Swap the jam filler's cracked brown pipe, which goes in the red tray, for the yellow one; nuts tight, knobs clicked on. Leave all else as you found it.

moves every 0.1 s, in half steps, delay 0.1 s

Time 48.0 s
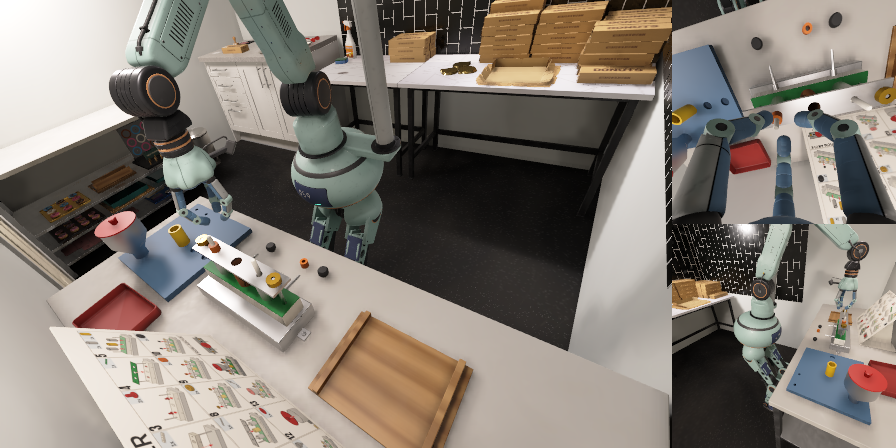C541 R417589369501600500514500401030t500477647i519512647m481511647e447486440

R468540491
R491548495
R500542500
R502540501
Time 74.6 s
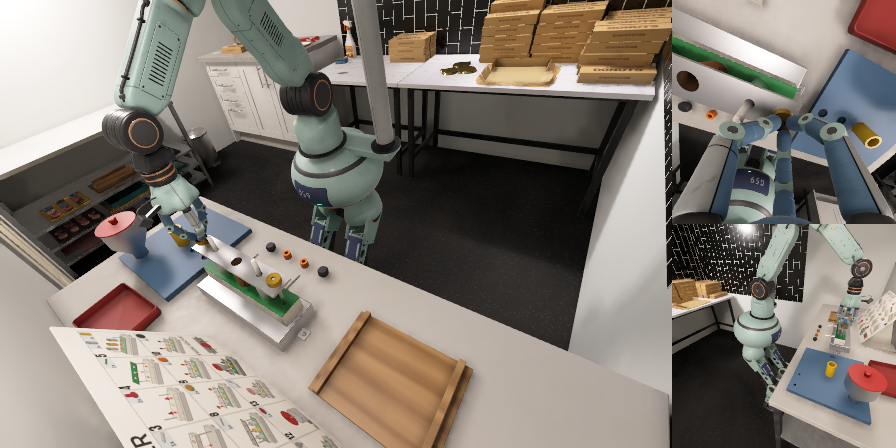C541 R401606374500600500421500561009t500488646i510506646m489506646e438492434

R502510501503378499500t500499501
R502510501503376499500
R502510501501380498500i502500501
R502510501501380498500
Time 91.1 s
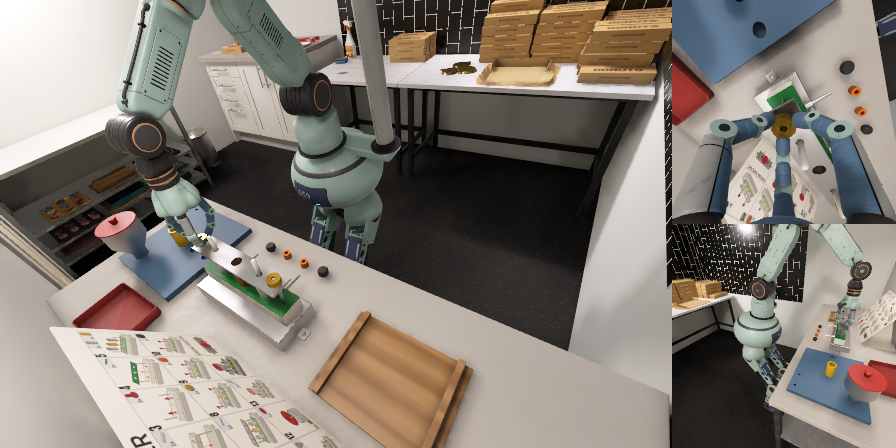C541 R401608374500600500600500495023t500480646i516510646m482509646e437493433

R502494501500498500500
hold
R501496503t500510496i489492494m512496494
R501498503t500503498i496497498m504499498
Rt500499500i501501500m499500500
R502498501t500497500i503502500m498501500
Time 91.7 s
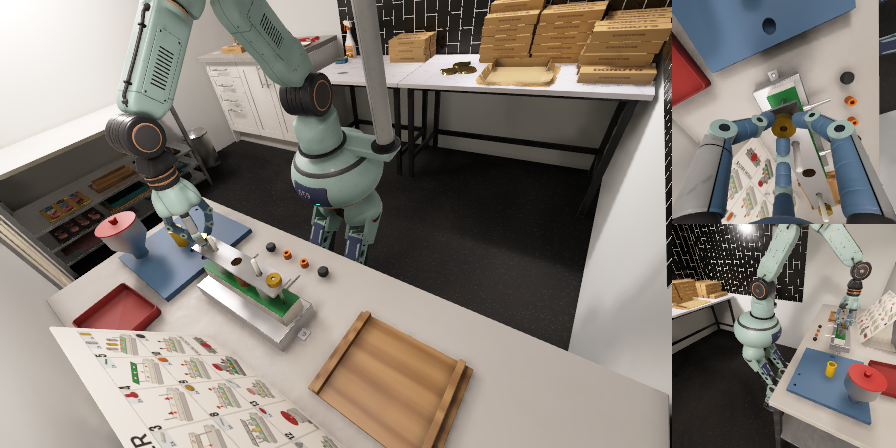C541 R401608374500600500600500503024t500480647i516510646m482509646e437493433

R502500501500506500500t500496500i504502500m497502500
R500500500500536500500
R498502499500570500500t500498500m498502500
R498502499500584500500i503501500m499501500
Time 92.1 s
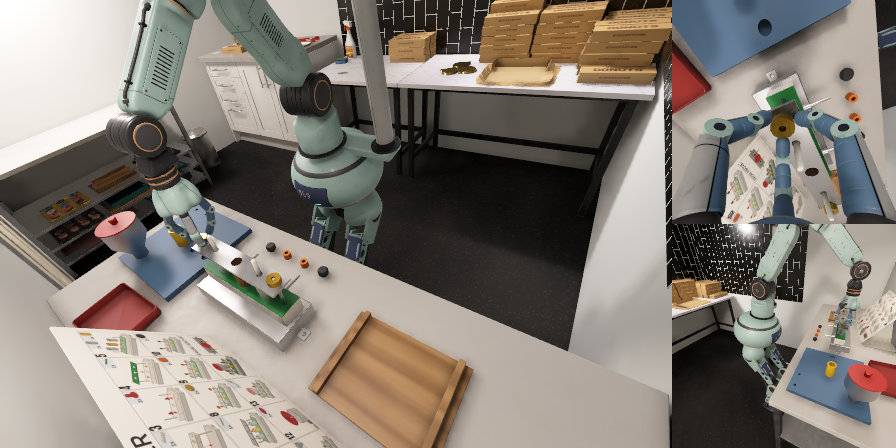C541 R401607374500600500600500492032t500475647i520512647m479511646e437493433

R500500500500588500500t500499500i502501500m500501500
R500500500500588500500m500501500
R500500500500588500500
R500500500500588500500
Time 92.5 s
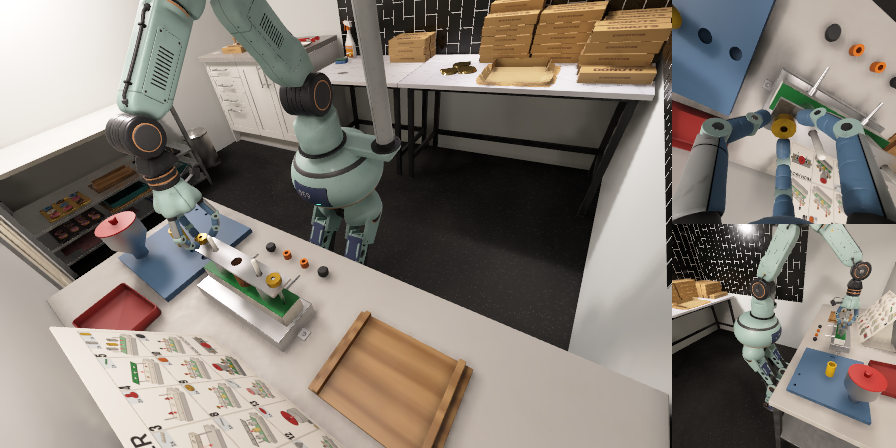C541 R401608374500600500574500433035t500474647i522513647m478512646e437493433

R500500500500582500500t500505500i496498500m504498500
R500500500500552500500
R500500500500518500500t500505500i496498500
Rt500505500i495497500m504498500
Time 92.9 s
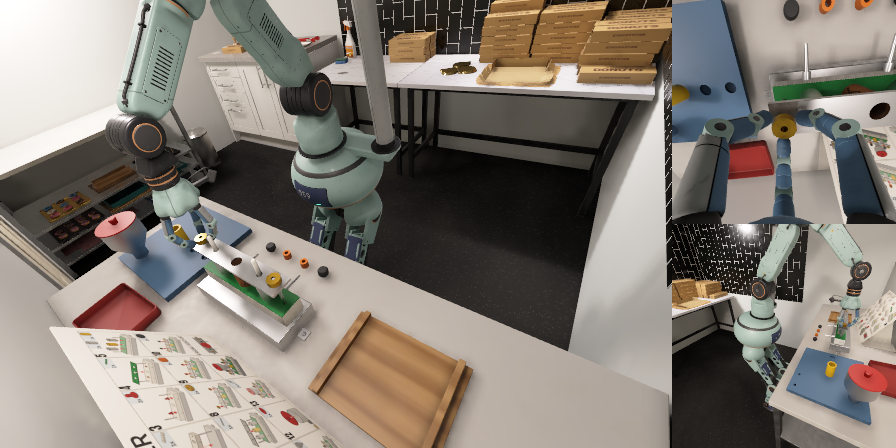C541 R401608374500600500529500404030t500477647i520511647m480511646e437493433

Rt500505500m500501500
Rt500501499i498499499m502499499
Rt500505497i492496496m508495496
Rt500510495i487492493m514491493
Rt500509496i488493494m512493494
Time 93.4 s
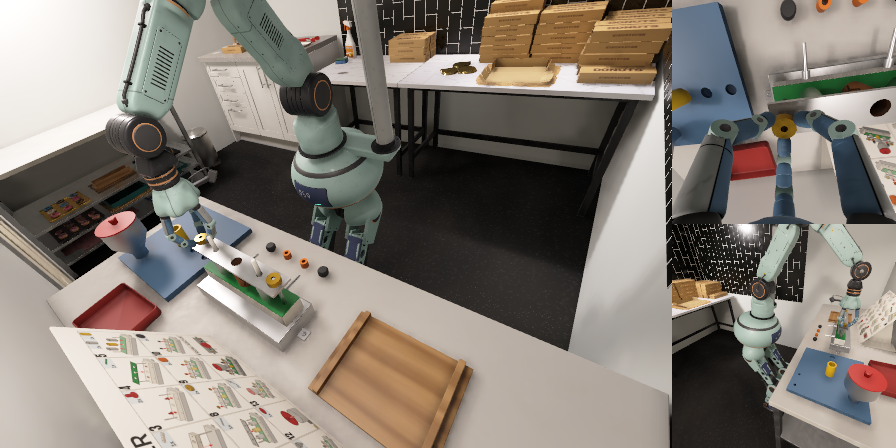C541 R401608374500600500527500404026t500480646i518511647m481511646e437493433

R500500500
Rt500509496m511493495
Ri488493494
Rm512492494
R500500500500494500500t500510496i487492493
R500498500500464500500m513492494
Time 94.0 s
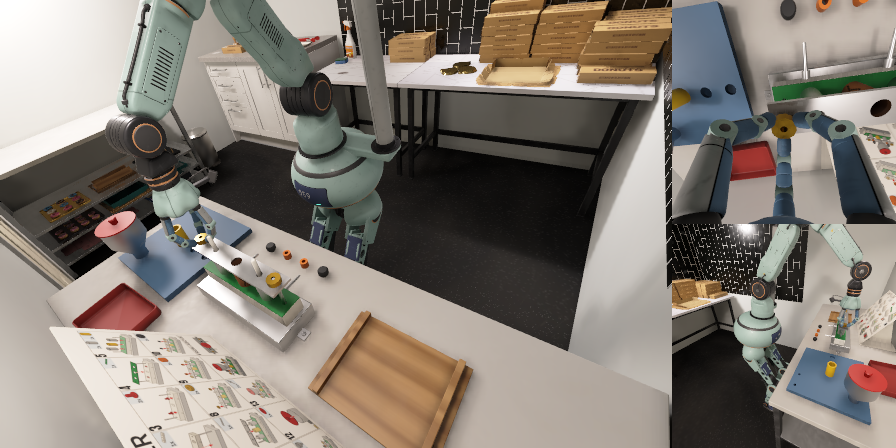C541 R401608374500600500528500404024t500481646i517510646m482510646e437493433

R500498500500430500500
R500498500500414500500t500511495i487491493m514492493
R500496500500412500500m515492493
R502496501500412500500t500512494i485490492m516491492
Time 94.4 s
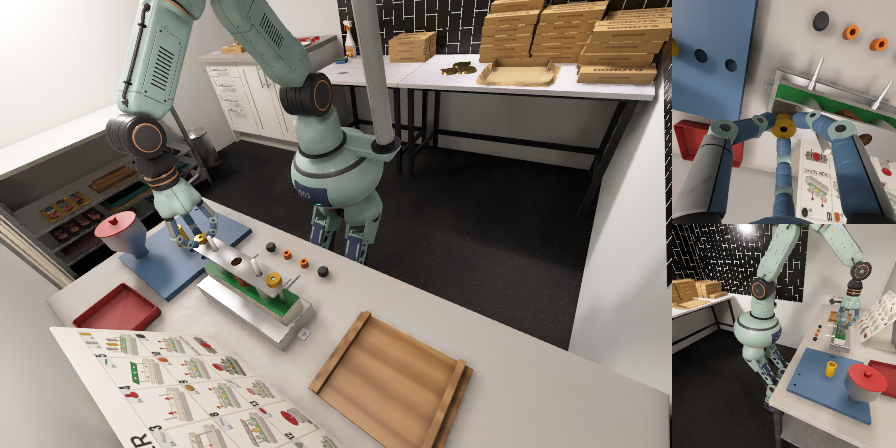C541 R401608374500600500571500430024t500481646i517510646m482510646e437493433

R502498501500410500500m515491492
R499498502500412500500
R499498502500420500500
R500498500500450500500
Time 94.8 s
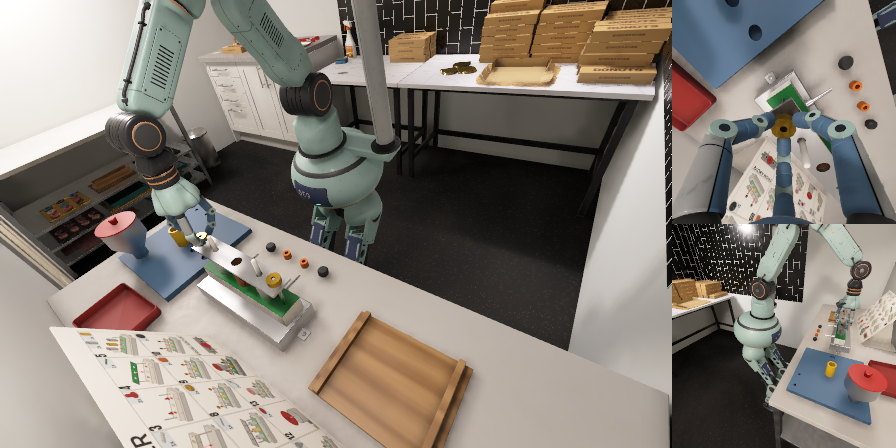C541 R401607374500600500599500488023t500481646i517510646m482510646e437493433

R502498501500482500500
hold
R500500500
R500498500
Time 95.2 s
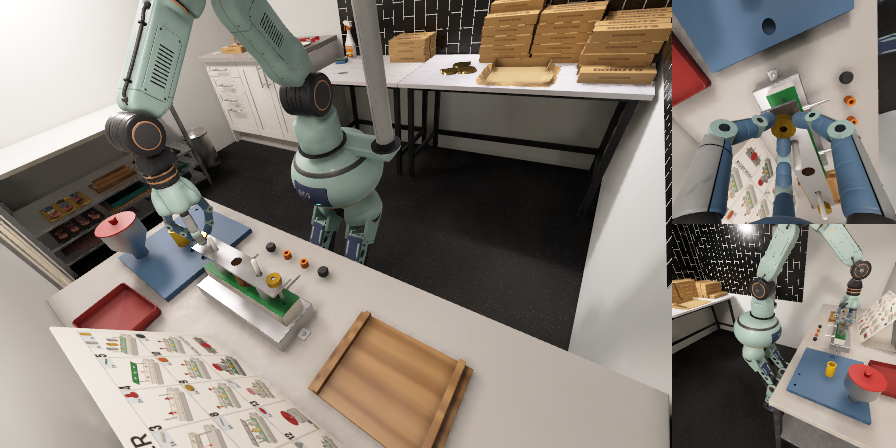C541 R401607374500600500600500503023t500481646i516510646m482510646e438492433

R500488500
R500476500
R500462500
R502450501
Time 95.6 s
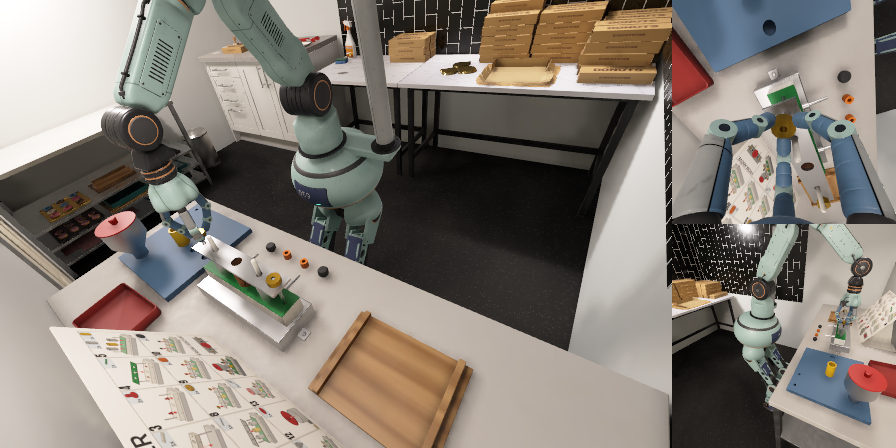C541 R401603374500600500600500503023t500481646i517510646m482510646e438492434

R503438506
R506436517
R515472546
R526518575
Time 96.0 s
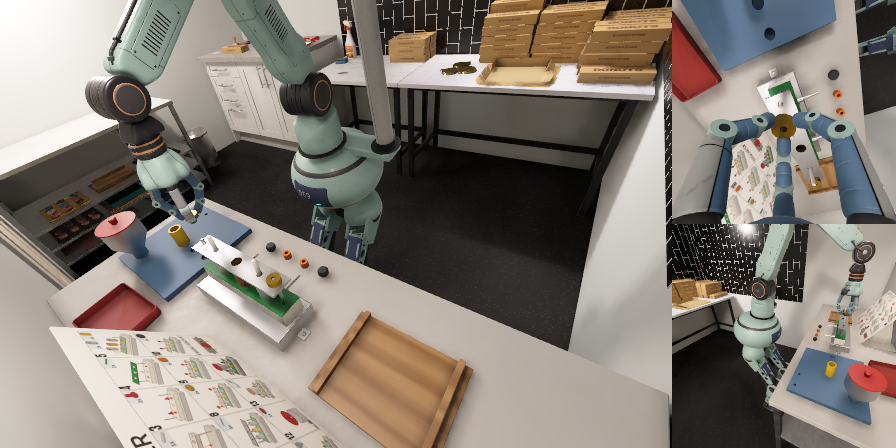C541 R402591377500600499600500503023t500481646i517510646m482510646e442488441

R532540585
R530544584
R529550581
R528558576
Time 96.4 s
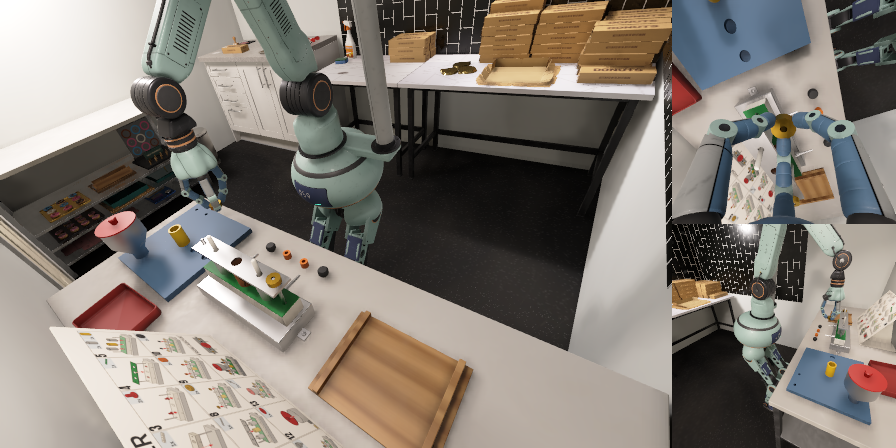C541 R409600395500600499600500503023t500481646i517510646m482510646e447483450

R524570562
R519584548i486490492m515490492
R513592530
R506596517
